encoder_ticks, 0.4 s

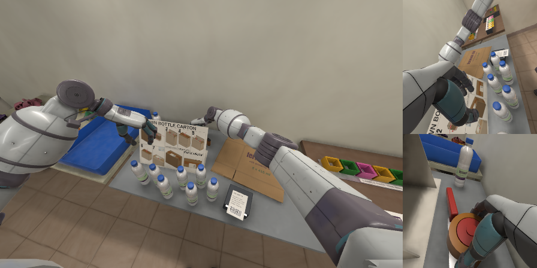R joints 71 11 -70 42 91 -49 -34, 837 45 798, -17 13 -98, 61 79 0, 105, tips 22 -8 153, 34 118 155, 9 117 154. L joints 38 55 -15 122 91 -88 -32, 508 253 1106, 0 0 -100, -23 97 0, 45, tips 22 -26 153, 33 -90 154, 9 -91 154. Torso joints 550. Base. Head 0 46. Camera 134 0 1531, 70 0 -72, 0 -100 0
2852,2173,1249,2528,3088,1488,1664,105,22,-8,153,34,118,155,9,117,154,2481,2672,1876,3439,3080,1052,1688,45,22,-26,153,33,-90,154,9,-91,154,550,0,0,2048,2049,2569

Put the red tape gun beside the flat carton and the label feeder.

2856,2199,1247,2564,3089,1480,1676,90,22,22,157,33,100,156,8,97,153,2480,2673,1877,3441,3080,1052,1690,44,22,-26,153,33,-91,154,9,-91,154,550,0,0,2048,2050,2570
